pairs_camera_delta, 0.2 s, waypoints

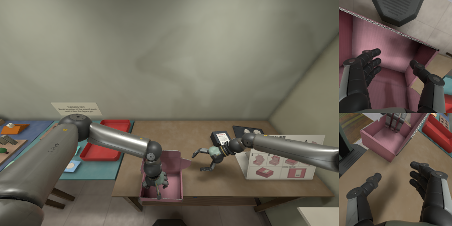R 176 295 680, -77 53 35, -44 -84 32, 65, tips 0 -42 145, 23 41 147, 0 41 146, -23 41 147. L -75 397 630, -2 74 67, -97 15 -20, 66, tips 0 42 145, 23 -41 147, 0 -41 147, -23 -41 147. Base. Head 0 41. Camera 801, 0 -75 -66

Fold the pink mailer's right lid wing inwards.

R: position x=-7 y=-16 z=+18 rotation rx=-11.0 ry=+5.4 rz=+9.4 grip=+1 thumb thumb_x=+0 thumb_y=+0 thumb_z=+0 index index_x=+0 index_y=-1 index_z=+0 middle middle_x=+0 middle_y=+0 middle_z=+0 ring ring_x=+0 ring_y=+0 ring_z=+0 | L: position x=+5 y=+12 z=+32 rotation rx=+0.1 ry=+0.2 rz=-0.2 grip=-1 thumb thumb_x=+0 thumb_y=-1 thumb_z=+0 index index_x=+0 index_y=+0 index_z=+0 middle middle_x=+0 middle_y=+0 middle_z=+0 ring ring_x=+0 ring_y=+0 ring_z=+0 | base forward=+0 left=+0 turn_left=+0.0 | head pan=+0.0 tilt=+0.1
